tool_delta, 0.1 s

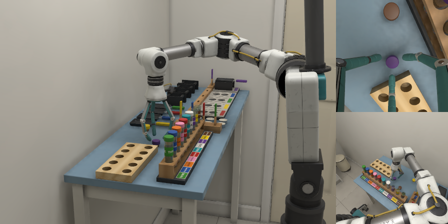R -46 574 1585, 0 100 0, 24 0 -97, 52, tips 0 -33 200, 28 16 199, -28 16 200. Base. Camera 1467, 0 29 96, 100 0 0

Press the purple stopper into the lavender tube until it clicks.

R500500521500500500477t500512500i490494500m511494500
